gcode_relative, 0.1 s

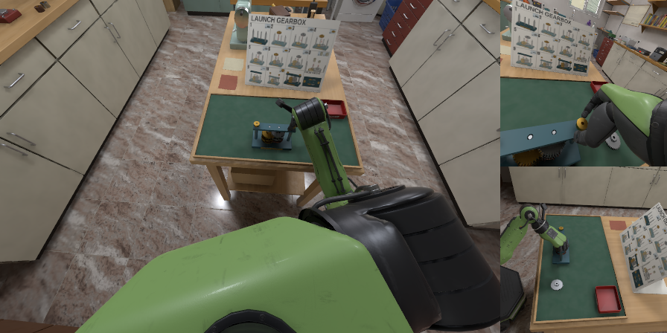R 484 -306 130, 22 13 -97, 56 -83 1, 16, tips 15 25 124, 15 69 125, 7 44 70, -10 40 63. Base. Camera 111 -18 639, 43 -13 -89, -29 -96 0

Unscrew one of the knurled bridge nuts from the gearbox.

G91 G1 X-1.1 Y-0.9 Z0.0 A4.7 B-4.7 C-5.9 S11.2
